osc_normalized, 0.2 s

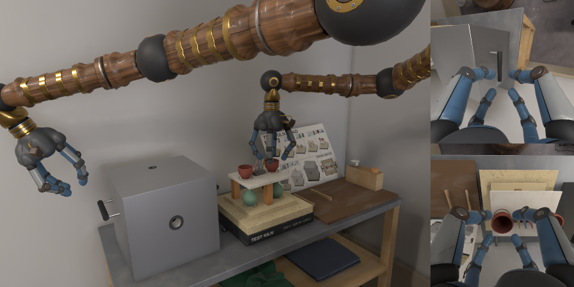R 678 -89 252, 0 0 -100, 72 69 0, 67, tips 0 -44 178, 44 0 179, 0 43 178, -44 0 179. L 718 603 299, 0 -46 -89, -71 63 -32, 47, tips 0 34 179, 34 0 178, 0 -34 178, -34 0 178. Base. Camera -170 613 600, 85 -46 -26, -49 -87 -5

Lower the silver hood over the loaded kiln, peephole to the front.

[0.001, 0.002, 0.091, 0.000, 0.000, 0.000, 0.31, 0.000, 0.000, 0.000, 0.000, 0.000, 0.000, 0.000, 0.000, 0.000, 0.000, 0.000, 0.000, 0.000, 0.000, 0.000, 0.000, 0.000, 0.000, 0.51, 0.000, 0.000, 0.000, 0.000, 0.000, 0.000, 0.000, 0.000, 0.000, 0.000, 0.000, 0.000, 0.000, 0.000, 0.000]
